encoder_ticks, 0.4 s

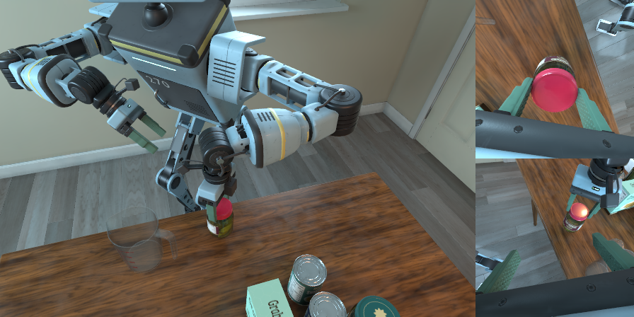R joints 119 13 -82 106 -79 50 -39, 375 162 247, -18 73 -66, 81 49 32, 110. L joints -47 103 73 124 90 -85 -38, 404 370 124, -1 0 -100, -100 -9 1, 65. Torso joints 374. Camera 825 647 777, -64 -34 -69, -48 88 1
3399,2191,1110,3257,1153,2612,1608,110,1509,3220,2877,3456,3076,1078,1612,65,374

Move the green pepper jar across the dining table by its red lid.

3277,2195,1065,3282,929,2444,1821,110,1487,3293,2861,3457,3061,1122,1623,56,374
